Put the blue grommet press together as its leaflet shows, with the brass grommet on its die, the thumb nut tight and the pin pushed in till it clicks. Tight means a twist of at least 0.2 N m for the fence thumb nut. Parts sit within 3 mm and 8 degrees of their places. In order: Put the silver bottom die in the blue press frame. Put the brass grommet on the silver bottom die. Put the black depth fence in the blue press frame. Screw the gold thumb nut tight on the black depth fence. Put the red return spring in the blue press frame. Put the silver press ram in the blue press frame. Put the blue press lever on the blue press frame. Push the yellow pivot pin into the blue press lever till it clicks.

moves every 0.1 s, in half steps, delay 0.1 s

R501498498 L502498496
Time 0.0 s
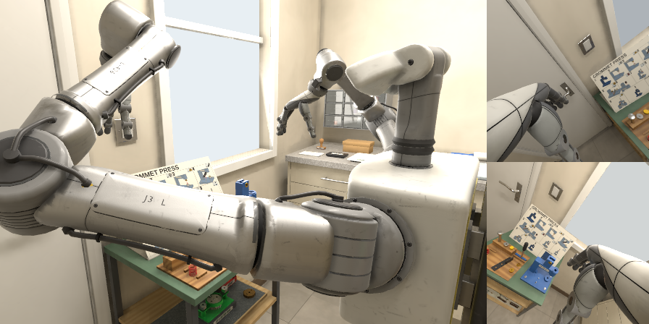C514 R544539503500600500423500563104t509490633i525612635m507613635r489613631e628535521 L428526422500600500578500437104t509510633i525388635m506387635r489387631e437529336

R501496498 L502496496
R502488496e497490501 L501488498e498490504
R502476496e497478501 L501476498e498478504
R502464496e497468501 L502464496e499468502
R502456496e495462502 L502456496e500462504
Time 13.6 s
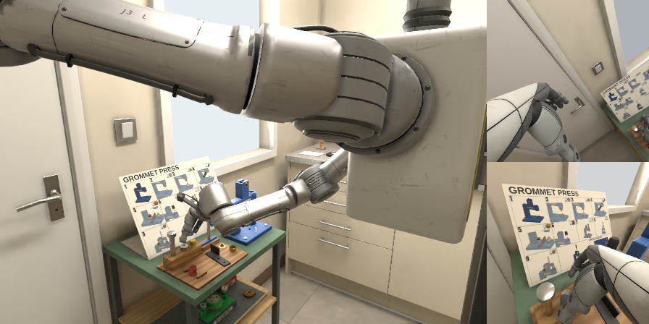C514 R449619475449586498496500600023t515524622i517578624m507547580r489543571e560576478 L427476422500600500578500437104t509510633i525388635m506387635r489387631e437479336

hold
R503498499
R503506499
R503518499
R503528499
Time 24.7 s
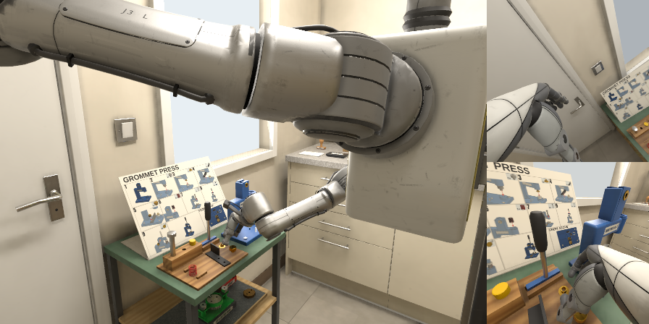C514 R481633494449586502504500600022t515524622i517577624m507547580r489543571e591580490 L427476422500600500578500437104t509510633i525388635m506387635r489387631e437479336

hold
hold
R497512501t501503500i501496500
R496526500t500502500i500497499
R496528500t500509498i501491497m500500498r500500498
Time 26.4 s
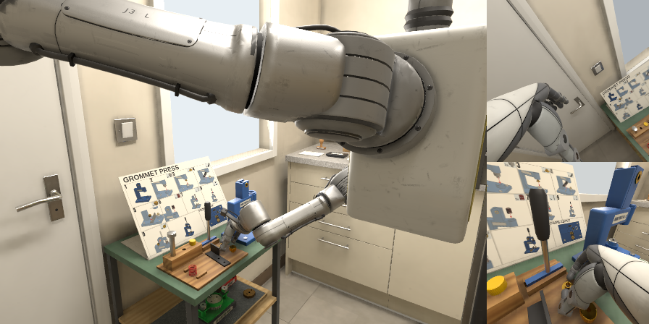C514 R479639495449586502504500600008t517533622i518569624m507547580r489544571e589582487 L427476422500600500578500437104t509510633i525388635m506387635r489387631e437479336

Rt500502500i500498500
Rt500504499i500496498m500500498r500500498
R502498501t500505498i500495497m500500496r500500497
R503490499r500500497
R503482499t500505499i501495499m500500497r500500497e496492509
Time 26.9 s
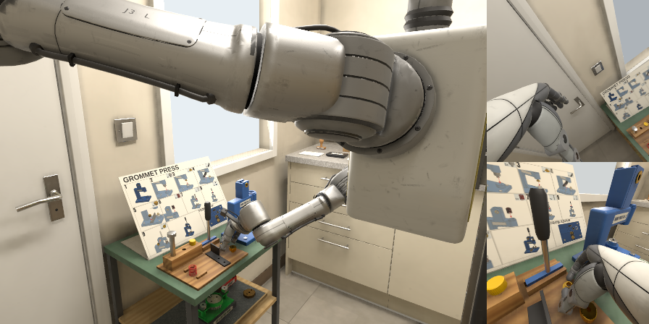C514 R479639495449586502504500600006t517535622i518567624m507547577r489544569e589582487 L427476422500600500578500437104t509510633i525388635m506387635r489387631e437479336

R503476499t500503499i500496499m500500497r500500497
R502474501r500501497
R503478499m500501498
R503486499
hold
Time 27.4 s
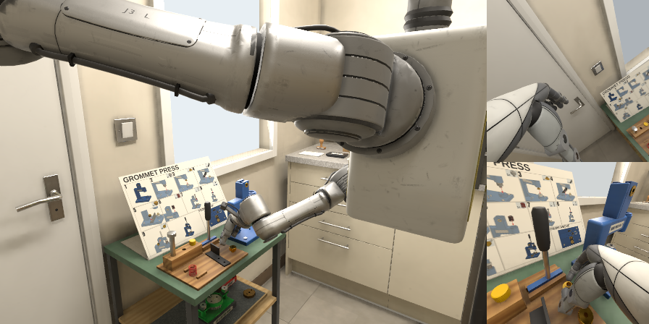C514 R480634495449586502504500600006t517535622i518567624m507547573r489545565e589580489 L427476422500600500578500437104t509510633i525388635m506387635r489387631e437479336

hold
hold
R510484489500496500500
R523470475500492500500
R550466468502488501500e546492520
R578470466502484501500e571488527
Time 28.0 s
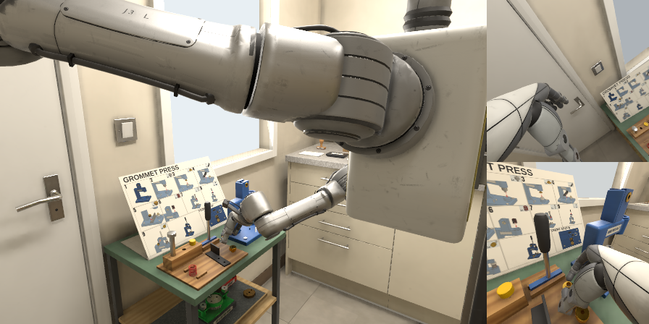C514 R481631493449586501501500600007t517535622i518567624m507548573r489545565e592580490 L427476422500600500578500437104t509510633i525388635m506387635r489387631e437479336

R598478475500482500500e592482530
R604482490500482500500t500504499i501496498e603472531
R602486513500480500500t500505499i501495498e608454538
R597488533500480500500t500505499m500500499r500501499e608438542
R583494559499480502500t500506499m500500498r500501498e597426543
